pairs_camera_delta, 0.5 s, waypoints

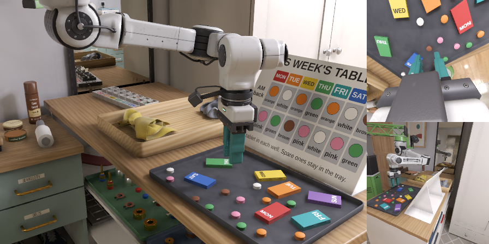R 111 73 855, -1 94 34, 23 34 -91, 30. Base. Camera 464, 0 -94 -34

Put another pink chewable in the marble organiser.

position x=+17 y=+68 z=-16 rotation rx=-0.3 ry=+0.1 rz=-0.3 | base forward=+0 left=+0 turn_left=+0.0
